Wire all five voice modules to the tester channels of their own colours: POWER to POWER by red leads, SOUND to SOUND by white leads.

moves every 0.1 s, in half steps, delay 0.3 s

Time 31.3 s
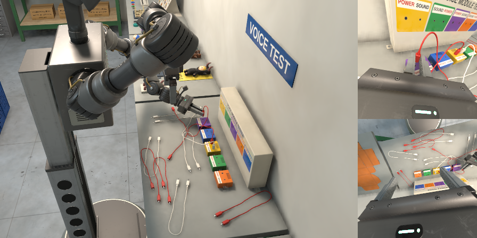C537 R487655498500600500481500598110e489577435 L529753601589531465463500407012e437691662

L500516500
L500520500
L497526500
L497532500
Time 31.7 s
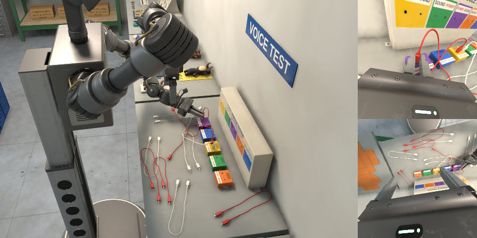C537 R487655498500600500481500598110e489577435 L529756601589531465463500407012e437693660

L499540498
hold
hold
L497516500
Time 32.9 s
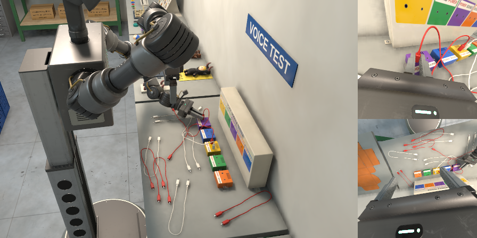C537 R487655498500600500481500598110e489577435 L529758601589530465463500407012e437694659

hold
hold
L485492506
L458480517
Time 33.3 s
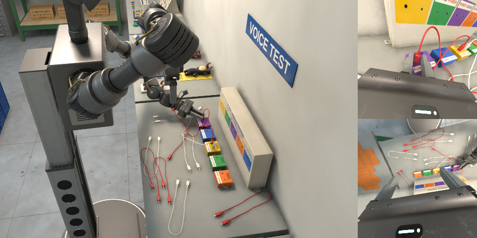C537 R487655498500600500481500598110e489577435 L529758601589530465463500407024e437694659

L435458522498500514500
L425432519496498540500
L425414512494498558500
L425418504496496567500
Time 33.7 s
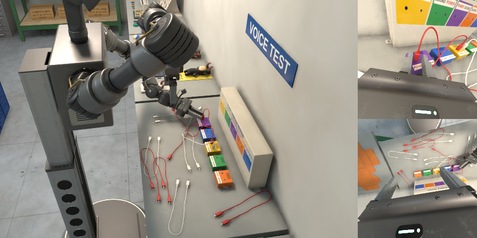C537 R487655498500600500481500598110e489577435 L526757602589531465463500407024e435693661

L424430500495494569500e512370545
L421448499499492574500
L416464503501490578500
L410482505505486583500
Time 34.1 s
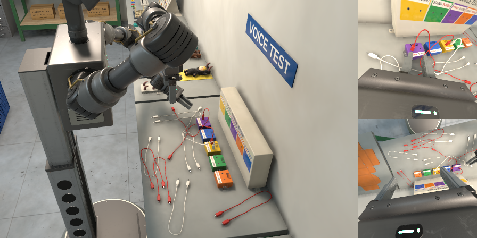C537 R486655498500600500481500598110e489577435 L511743605575556465467485407024e429672676

L401504506508480590500
L399530506512478597500e612454440
L400558504519476599500
L412580501521478593500
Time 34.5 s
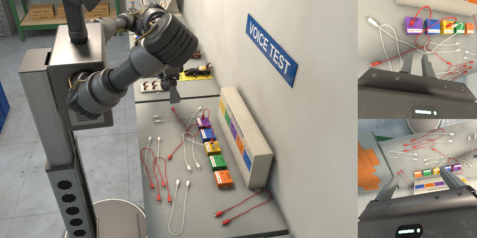C537 R487655498500600500481500598110e489578435 L497735604546583467482473406024e438652678

L428596499520480584500
L448594500519484568500
L467580499515490548500
L482554498510494527500
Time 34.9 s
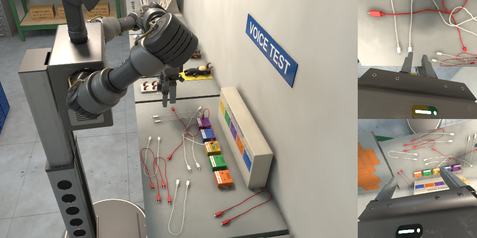C537 R486655498500600500481500598110e489577435 L475745605485597479515481403024e458649666

L493528497
L498508501502500503500
hold
hold
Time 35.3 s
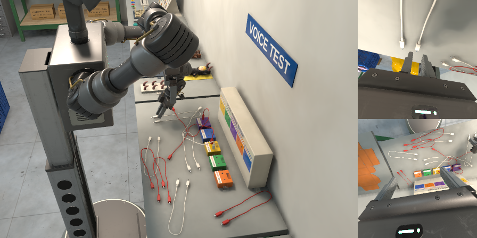C537 R487655498500600500481500598110e489577435 L468760605453587486527498404024e470661651

L500518500500502500500
L500536500
L498542501
L501530502500500500476
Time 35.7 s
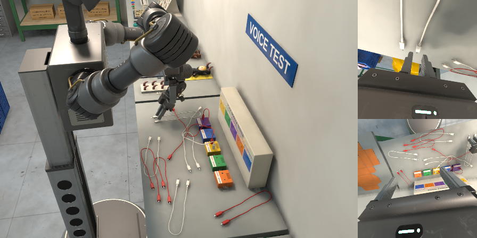C537 R486655498500600500481500598110e489577435 L467761605452587486527500404024e470662650

L500518500
L500506500
hold
hold
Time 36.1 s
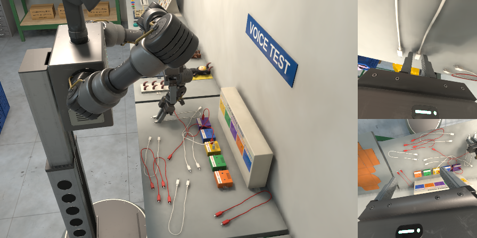C537 R487655498500600500481500598110e489577435 L467768605451586487526500403024e471666648

hold
L500494500
L506462498
L518426494500502493500e504444519
L540398487498506470500e488414545
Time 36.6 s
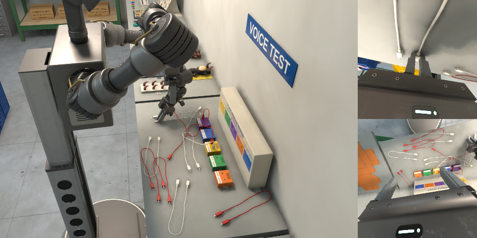C537 R487655498500600500481500598110e489577435 L467769605451586487526500403012e471667647

L560390477497510443500
L582400471497514419500
L601420466497516406500
L621446463500516400500
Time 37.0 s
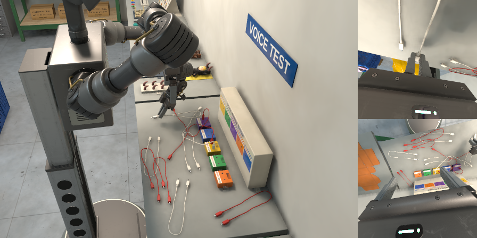C537 R487655498500600500481500598110e489577435 L471757604458590487524498403012e471658651

L630470462502516403500
L618494470504514416500e478556511
L601508480507510431500
L588516486506508439500
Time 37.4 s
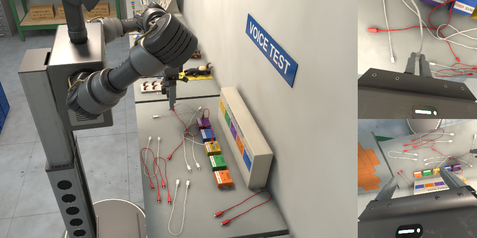C537 R486655498500600500481500598110e489578435 L490740597515598487509486401012e465647660

L579520491506506447500
L570526499506504454500e436612506
L568530499509504457500e446614489
L563536502508504460500e462604473
